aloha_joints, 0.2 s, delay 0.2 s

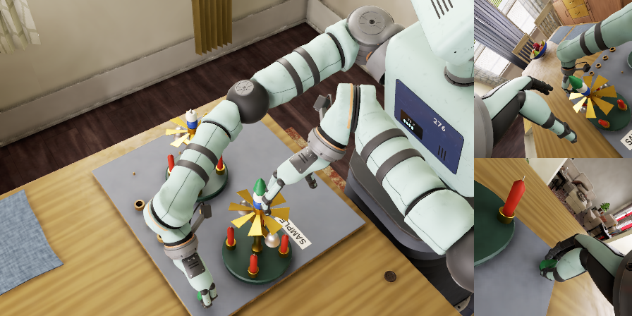R joints 91 23 -73 40 138 -74 -46, 641 -2 36, 0 0 -100, 0 100 0, 15, tips 13 25 105, 21 52 105, 6 53 106. L joints 118 48 -70 118 115 -117 134, 467 17 273, 0 0 -100, -100 0 0, 81, tips 13 10 103, 18 -89 104, 3 -90 105. Torso joints 160. Camera 827 470 1049, -32 -56 -76, -87 49 0
[2.054, 0.834, -1.216, 2.054, 2.011, -2.040, 2.341, 1.00, 0.013, 0.010, 0.103, 0.018, -0.089, 0.104, 0.003, -0.090, 0.105, 1.589, 0.408, -1.269, 0.694, 2.414, -1.285, -0.802, 0.19, 0.013, 0.025, 0.105, 0.021, 0.052, 0.105, 0.006, 0.053, 0.106, 0.160]

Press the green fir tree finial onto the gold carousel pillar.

[2.054, 0.834, -1.216, 2.054, 2.011, -2.040, 2.340, 1.00, 0.013, 0.010, 0.103, 0.018, -0.089, 0.104, 0.003, -0.090, 0.105, 1.589, 0.408, -1.270, 0.693, 2.413, -1.285, -0.803, 0.00, 0.014, 0.035, 0.102, 0.020, 0.049, 0.105, 0.006, 0.048, 0.104, 0.160]
